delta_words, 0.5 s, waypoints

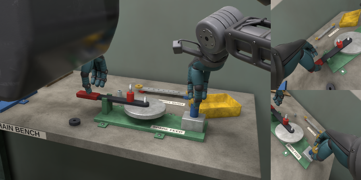R 156 289 656, 0 100 0, 4 0 100, 34, tips 15 23 124, 21 72 125, 3 73 125, -12 70 121. L -113 294 756, 5 100 0, -47 3 -88, 39, tips 15 -19 124, 21 -74 125, 4 -74 125, -13 -75 121. Base. Camera 383, 0 38 93, 100 -1 0

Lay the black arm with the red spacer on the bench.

R right 1 up 21 open 4t500497500i500502500m500502500r500504500 L down 14 open 1t500500500i500500500m500500500r500500500 B500500500
